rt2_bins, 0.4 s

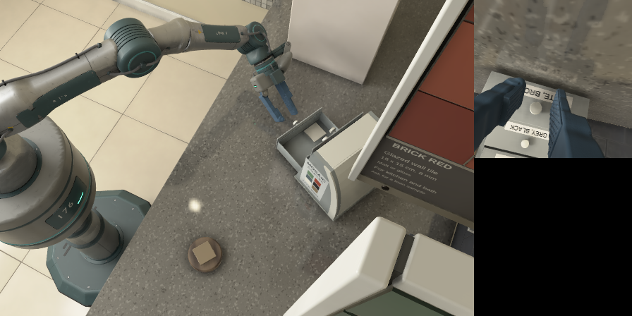R 601 540 39, 74 -37 -56, 45 90 0, 34. Camera 771 -115 1186, -20 36 -91, 90 45 -2

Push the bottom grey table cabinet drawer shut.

0 149 117 128 128 128 128 158
